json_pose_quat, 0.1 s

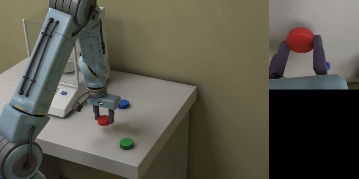R 466 -5 853, 1 0 -100, 0 100 0, 42. Camera -611 -677 1652, 78 39 -49, 43 -90 -3
{"arm": {"position": [0.466, -0.005, 0.853], "rotation": [0.007, 0.000, 1.000, -0.001], "gripper": 0.042}}

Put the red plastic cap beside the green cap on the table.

{"arm": {"position": [0.432, -0.007, 0.841], "rotation": [0.005, -0.001, 1.000, 0.000], "gripper": 0.033}}
